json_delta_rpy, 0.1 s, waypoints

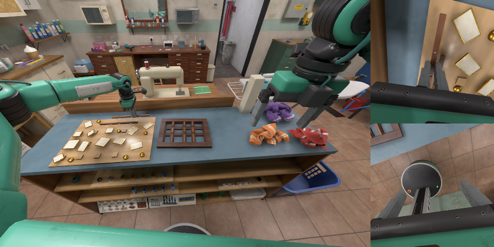R 385 -218 315, 0 0 -100, 0 -100 0, 110. L 691 348 56, 0 -1 -100, -99 -16 0, 8. Base. Camera 138 6 531, 72 5 -69, 6 -100 0

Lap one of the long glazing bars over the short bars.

{"right": {"position": {"x": 0.0, "y": -0.3, "z": -0.2}, "rotation": {"roll": 0.0, "pitch": -0.1, "yaw": 0.0}}, "left": {"position": {"x": -17.5, "y": -62.0, "z": 9.7}, "rotation": {"roll": -0.1, "pitch": -0.2, "yaw": 0.2}, "grip": 0.00}, "base": {"forward": -0.1, "left": 0.5, "turn_left": 0.0}}
